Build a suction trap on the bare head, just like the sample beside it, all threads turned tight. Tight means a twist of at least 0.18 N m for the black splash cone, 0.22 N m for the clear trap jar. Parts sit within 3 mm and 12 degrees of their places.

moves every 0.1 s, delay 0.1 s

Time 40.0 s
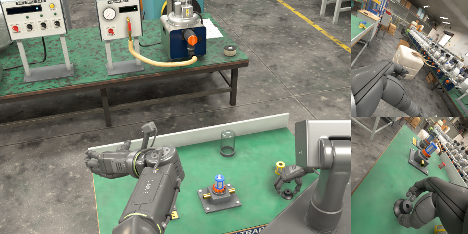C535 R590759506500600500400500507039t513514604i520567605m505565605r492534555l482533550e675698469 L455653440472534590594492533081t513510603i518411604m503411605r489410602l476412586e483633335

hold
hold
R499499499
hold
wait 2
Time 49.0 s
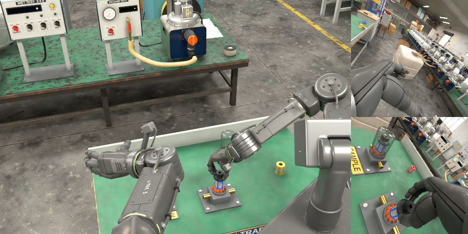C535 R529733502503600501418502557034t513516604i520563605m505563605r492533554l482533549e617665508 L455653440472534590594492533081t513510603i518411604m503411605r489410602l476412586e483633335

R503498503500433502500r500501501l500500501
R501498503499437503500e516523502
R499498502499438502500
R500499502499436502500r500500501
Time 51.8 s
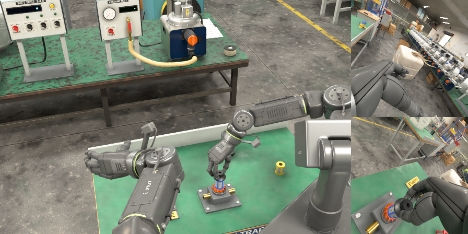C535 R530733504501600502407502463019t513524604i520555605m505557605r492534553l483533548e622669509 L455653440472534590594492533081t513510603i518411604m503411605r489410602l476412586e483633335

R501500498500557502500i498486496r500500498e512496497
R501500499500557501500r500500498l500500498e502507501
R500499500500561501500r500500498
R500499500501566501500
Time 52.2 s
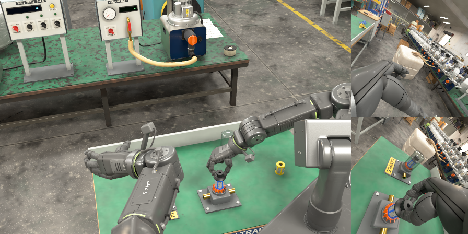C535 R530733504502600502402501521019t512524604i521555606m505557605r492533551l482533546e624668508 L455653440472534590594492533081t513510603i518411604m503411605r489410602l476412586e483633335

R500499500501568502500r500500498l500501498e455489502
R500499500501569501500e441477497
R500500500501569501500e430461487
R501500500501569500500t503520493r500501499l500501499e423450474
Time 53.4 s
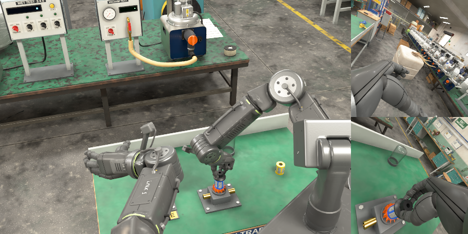C535 R530733504502600499564499576019t512523604i521554606m505555605r492535547l482535543e573643489 L455653440472534590594492533081t513510603i518411604m503411605r489410602l476412586e483633335

hold
Rt503518494i498489496m500492497
R502499499500499500500t501508498i499495499m500497499
R502499499500498500500t500499500i500501500m499500500r501499500
R501499500500496500500i500501500m500501500
R501499500500492501500t500499500i500502500m500502500
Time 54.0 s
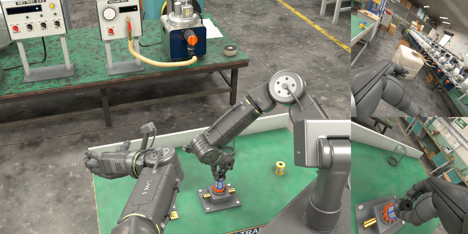C535 R530733504502600499564499577022t513522604i521556606m505556605r492535547l482535543e573643489 L455653440472534590594492533081t513510603i518411604m503411605r489410602l476412586e483633335

R501499500500476501500t500498500i500502500m500502500e508489495
R502500500500456501500t500496500i500505500m500505500r500500501
R502500499500440501500t500494500i499506500m500505500r500498502l500499501e538494515
R502499498500433501500t500496500r500499505l500498504e557511535
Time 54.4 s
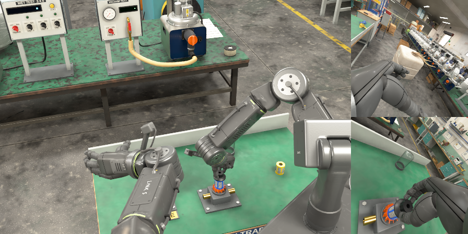C535 R530733504502600499543500590026t513519604i521558606m505559605r492535547l482535543e576640488 L455653440472534590594492533081t513510603i518411604m503411605r489410602l476412586e483633335

R501499498499431501500t500498500r499499504l500499503e572533548
R501499499499431502500r499501505e582551550
R501500500499431502500l500500501e586565544
R502499501500431503500r500501503l500500501e582568531
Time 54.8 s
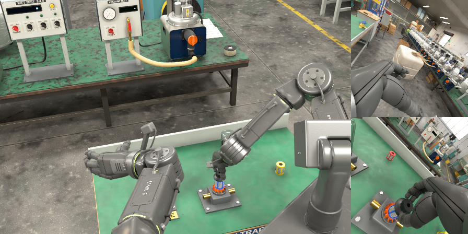C535 R529733503502600499455502589034t513516604i520563606m505563605r491534553l482533546e605653505 L455653440472534590594492533081t513510603i518411604m503411605r489410602l476412586e483633335

R503499502500432502500r500500502l500500501e568563518
R503499502500433502500l501500501e550549508
R502499502500435502500l501500501
R500499502499438502500l500500501
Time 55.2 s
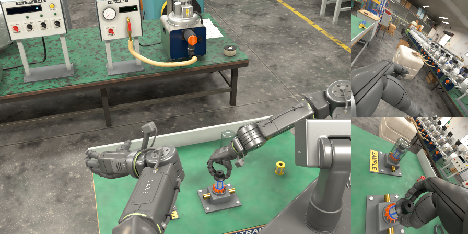C535 R530733503502600500404503529034t513516604i520563606m505563605r491534555l482533548e624670508 L455653440472534590594492533081t513510603i518411604m503411605r489410602l476412586e483633335

R499498503499438502500l500500501
R499498501499436502500l500500501e481515506
R499498500499433502500l500500501
R499498498499431502500
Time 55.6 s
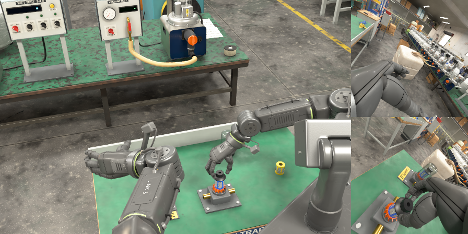C535 R530733504502600501410502457034t513516604i520563606m505563605r491534555l482533549e620676510 L455653440472534590594492533081t513510603i518411604m503411605r489410602l476412586e483633335

R499498498498433501500e450512505
R500499498498439501500l501500501
R500500497499446500500e448489497
R500500498500459500500e457473492
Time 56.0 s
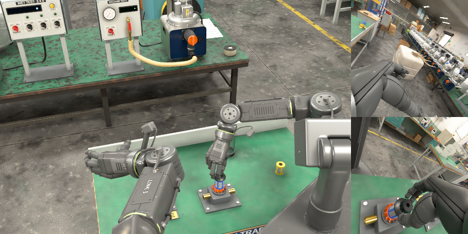C535 R530733504500600500464500407034t513516604i520563606m505563605r491534555l482533550e605678512 L455653440472534589594492533081t513510603i518411604m503411605r489410602l476412586e483633335

R500498499501475500500
R501498500
hold
hold
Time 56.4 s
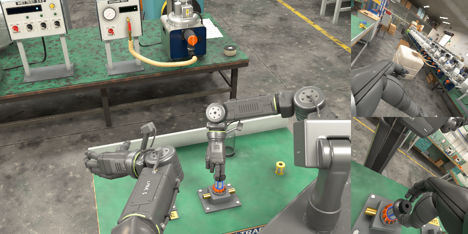C535 R530733503500600500493500400034t513516604i520563606m505563605r491534556l482533550e598672510 L455653440472534590594492533081t513510603i518411604m503411605r489410602l476412586e483633335

hold
R500499500500501500500t500503500i500495499m500498500
R500499500t500505500i500493499m500495500
R501499500500502500500i500494500
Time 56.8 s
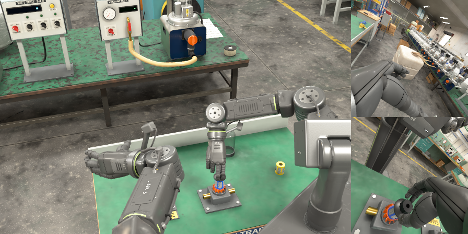C535 R530733504500600500493500400031t513517604i520560605m505562605r491534556l482533550e598672510 L455653440472534590594492533081t513510603i518411604m503411605r489410602l476412586e483633335

R501499500500503500500t500504500i500496500m500495500
R501499500500508500500t500504500i500496500m500495500
R501500499500515500500t500504500i500499500m500495500
R501500500500531500500t500499500m501500500
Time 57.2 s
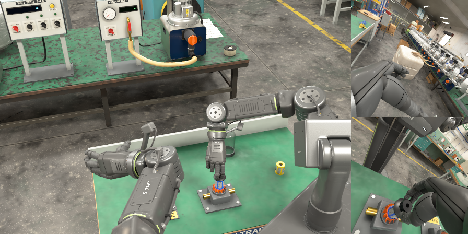C535 R530733504501600500489500401023t513521604i520556605m505556605r491534556l482533550e598672510 L455653440472534590594492533081t513510603i518411604m503411605r489410602l476412586e483633335

R501500500500546500500t501508498i499495499m500496498r500500499l500500499
R501500500500557500500t502517494i498490497m500492496r500500497l500500498e548505502
R501500500500562501500t503523492i498487496m499488495
R501499500500563501500l500500498
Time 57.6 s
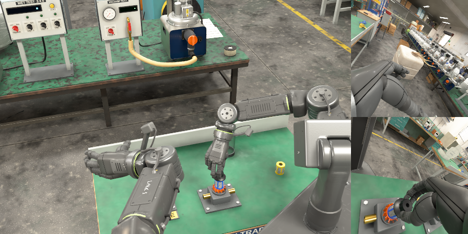C535 R530733504501600500446501416020t512523604i520556606m505556605r491534554l482533549e610672511 L455653440472534590594492533081t513510603i518411604m503411605r489410602l476412586e483633335

R501499499500563501500r500500498l501500498e537494494
R501499499500561501500r500500498e526492494
R501499498500560501500r500500498l500500498e518500497
R501500499500560501500
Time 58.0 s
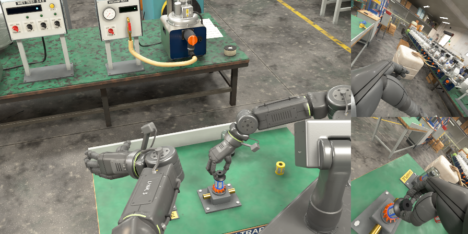C535 R530733504502600500403502475019t512524604i520556605m505555605r492534552l483533547e623671509 L455653440472534590594492533081t513510603i518411604m503411605r489410602l476412586e483633335

R501500499500561502500t504521493r500500498l500500498
R500499499501563502500
R500499499501564501500
R500499499501564501500i498487496m500490496r500501498l500501499e451487501
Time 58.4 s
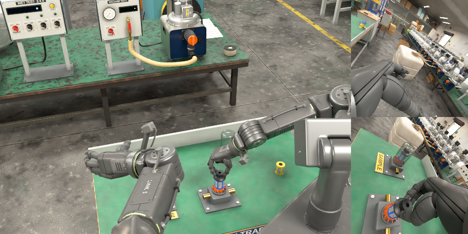C535 R530733504501600499415501552019t512524604i520556605m504555605r492534549l482533544e620670509 L455653440472534590594492533081t513510603i518411604m503411605r489410602l476412586e483633335

R499500499501564501500e439471494
R499500499501563500500e431457484
R500500499501563499500e426446471
R500500499501564499500e426446461
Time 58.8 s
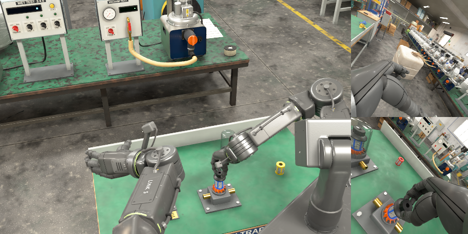C535 R530733504499600498473501596019t511523604i520555605m504555604r492535548l482534544e599658506 L456653440472534589594492533081t513510603i518411604m503411605r489410602l476412586e483633335

R501500500502564499500e429451452
R501499500502564499500e433461448
R500499500501563499500t506522492r500501499l500501499e444476455
R500499500501548500500
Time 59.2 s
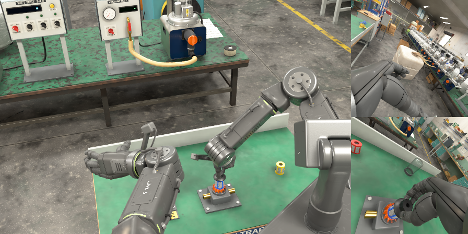C535 R530733504500600499537501593019t511523604i520555605m504555604r492535548l482534544e581645495 L455653440472534589594492533081t513510603i518411604m503411605r489410602l476412586e483633335

R500499500501527500500
hold
hold
hold
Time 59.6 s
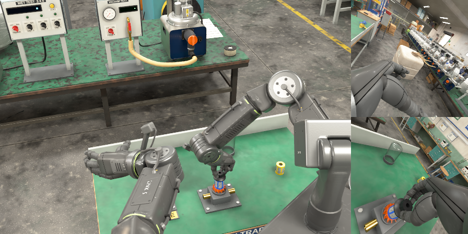C535 R530733504500600500572500570019t512523604i520555605m504555604r492535547l482535543e572643488 L455653440472534590594492533081t513510603i518411604m503411605r489410602l476412586e483633335

R501499500500499500500t504519494i498489496m500492497r500501500
R501499501500498500500t502508498i499495499m500497499
R500499501500496500500t500499500i500501500m500501500r500499500
R501499500500490500500t500499500r500499500
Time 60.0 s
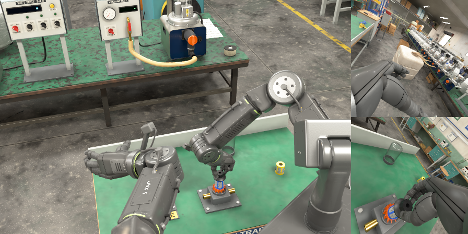C535 R530733504500600500570500571021t512522604i520556606m504556605r492536547l482535543e572643488 L455653440472534590594492533081t513510603i518411604m503411605r489410602l476412586e483633335

R501500500500471500500t500499500i500502500m500502500e510491499
R501500500500451500500t500498500i500502500m500502500
R502500500500437500500t500496500i500505500m500505500e539493515
R502499498500431500500t501495500i500505500m500505500r500498502l500499501e557511534
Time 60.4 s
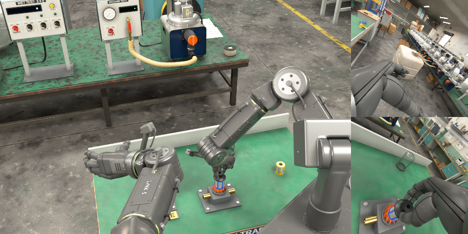C535 R529733504500600500531500595027t512519604i520559606m504559605r492535547l482535543e579639490 L455653440472534590594492533081t513510603i518411604m503411605r489410602l476412586e483633335

R502500498500429500500t501495500m501504500r500499505l501498504e573534550
R501499498500428501500t501498500l500499503e585556554
R501499500500428501500r500500503l500499505e588570546
R502499501500429502500t500501500r500500502e584575532
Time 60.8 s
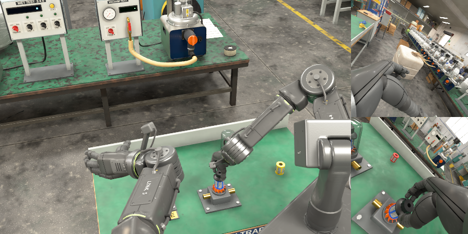C535 R529733503501600498449502586035t513515604i520563606m505563605r492534552l482534546e605654505 L455653440472534590594492533081t513510603i518411604m503411605r489410602l476412586e483633335

R503499502501430502500l501499503e571564517
R503499502501432502500r500500502
R502498503500434502500
R500498502500436502500r500500502l500500501e511522502
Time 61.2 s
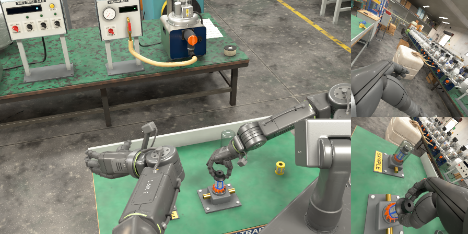C535 R530734503502600500402502521034t513516604i520563606m505563605r492534554l482533549e624670508 L455653440472534590594492533081t513510603i518411604m503411605r489410602l476412586e483633335

R499498502499436502500
R499499501499433502500
R499498500498430502500
R499498498498428502500
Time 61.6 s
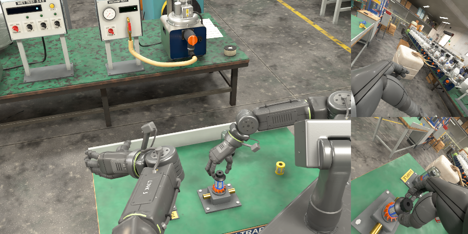C535 R530734504502600501410502456034t513516604i520563606m505563605r492534555l482533550e623676510 L455653440472534590594492533081t513510603i518411604m503411605r489410602l476412586e483633335

R500498497498432502500e452510504
R500499497499440501500e449500501
R500499497499446500500e448478495
R500499499500461500500e457468492
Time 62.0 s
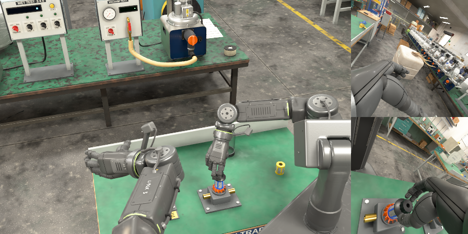C535 R530734504500600499474499404034t513516604i520563606m505563605r492534555l482533550e604678512 L455653440472534589594492533081t513510603i518411604m503411605r489410602l476412586e483633335

R501498500501478500500
hold
hold
hold
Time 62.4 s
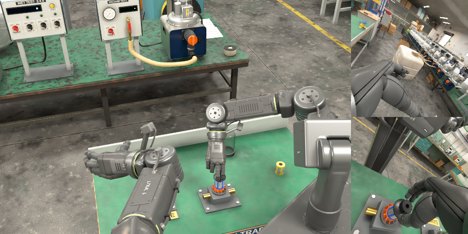C535 R530733504500600500493500400034t513516604i520563606m505563605r492534555l482533550e598672510 L455653440472534590594492533081t513510603i518411604m503411605r489410602l476412586e483633335

hold
Rt500504500i500495500m500497500
R500500499t500505500i500494500m500496500
R500500499500501500500i500494500m500496500
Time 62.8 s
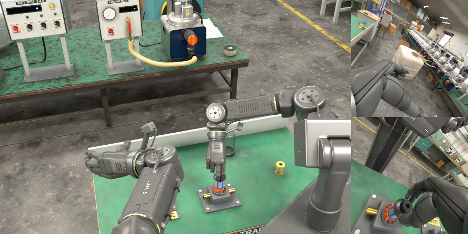C535 R530733504500600500493500400028t513519604i520559606m505560605r492534555l482533550e598672510 L455653440472534590594492533081t513510603i518411604m503411605r489410602l476412586e483633335

R500500499500503500500t500504500i500494500m500496500
R501499500500508500500t500504500i500494500m500496500
R501499500500515500500t500499500i500499499m500496500
R501499500500531500500m500496500
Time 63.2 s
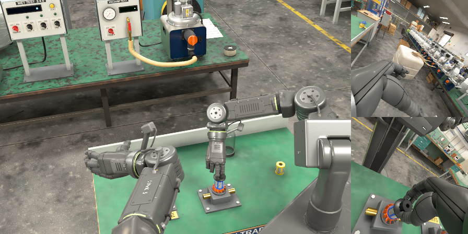C535 R530733504500600500485500401022t512521605i520556606m505556605r492534555l482533550e600672511 L455653440472534590594492533081t513510603i518411604m503411605r489410602l476412586e483633335

R501500500500547500500t501505499i499494499m500499500
R501500500500558500500t501515497i499489498m500495498r500500498l500500498e548505502
R501500500500562500500t502523493i498486496m499490495
R501500500500563501500t503523492i497486495m499488495r500500497l501500498
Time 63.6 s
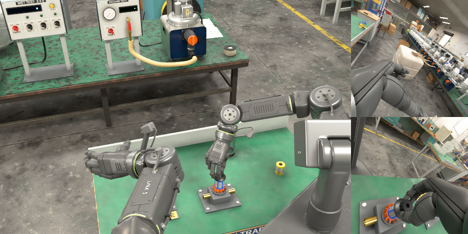C535 R530733504501600500438501421020t512522604i521554606m505556605r492534554l482533549e610672511 L455653440472534590594492533081t513510603i518411604m503411605r489410602l476412586e483633335

R501500500500563501500i497486495l501501498e537495494
R501500500500562502500r500500498
R501500500500560501500r500500498l500500498
R501500499500558501500r500500498l500500498
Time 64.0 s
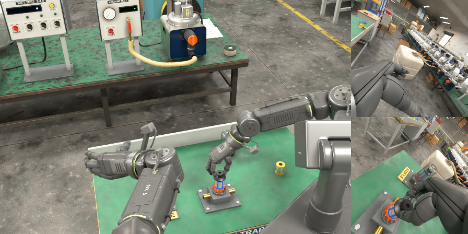C535 R530733504501600500400502492019t512523604i520554606m505556605r492534551l483533547e624669508 L455653440472534590594492533081t513510603i518411604m503411605r489410602l476412586e483633335

R501500499500559501500
R501500500500561501500r500500498l500500498
R501500500501563502500e466490502
R501500500501563501500
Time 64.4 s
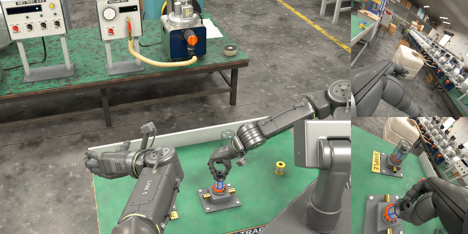C535 R530733504501600499419501559019t512523604i521554606m505556605r492534549l482533544e618665508 L455653440472534590594492533081t513510603i518411604m503411605r489410602l476412586e483633335

R501500500501563501500i497485495r499501499l500501499e445484497
R500500499501563500500e435471487
R501500499501563499500e428457473
R501500499501564499500e426450460
